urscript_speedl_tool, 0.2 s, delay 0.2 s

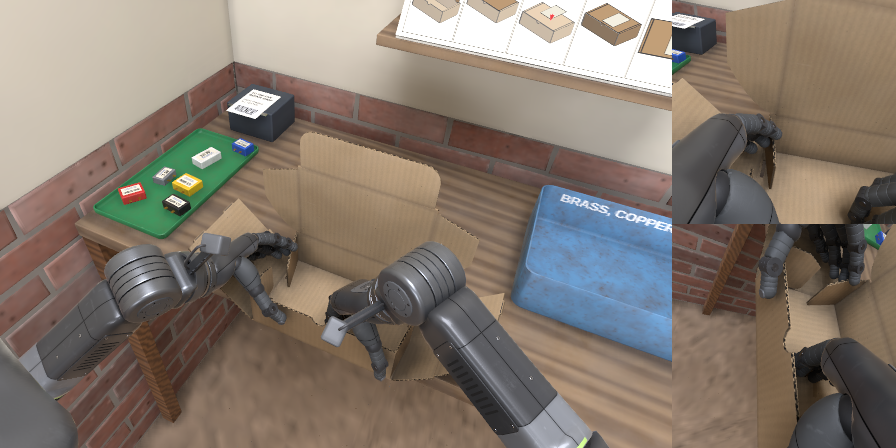R 54 589 381, 9 99 -11, -56 14 82, 96, tips 15 -8 123, 21 106 124, 4 107 125, -13 107 121, -28 104 102. L -53 552 469, 72 69 3, -2 7 -100, 96, tips 15 18 119, 23 -111 121, 4 -113 122, -12 -113 118, -28 -110 98. Base. Camera 614, 3 68 74, 100 -4 0

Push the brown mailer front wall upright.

speedl(in_tool([0.000, 0.000, 0.000, 0.00, 0.00, 0.00]), a=5) # right
rq_move(0) # right
set_thumb([0.000, 0.000, 0.000]) # right
set_index([0.000, 0.000, 0.000]) # right
set_middle([0.000, 0.000, 0.000]) # right
set_ring([0.000, 0.000, 0.000]) # right
set_little([0.000, 0.000, 0.000]) # right
speedl(in_tool([0.000, 0.000, 0.000, 0.00, 0.00, 0.00]), a=5) # left
rq_move(0) # left
set_thumb([0.000, 0.000, 0.000]) # left
set_index([-0.006, -0.003, 0.000]) # left
set_middle([0.000, 0.000, 0.000]) # left
set_ring([0.000, 0.000, 0.000]) # left
set_little([0.000, 0.000, 0.000]) # left
set_base([0.000, 0.000, 0.00])
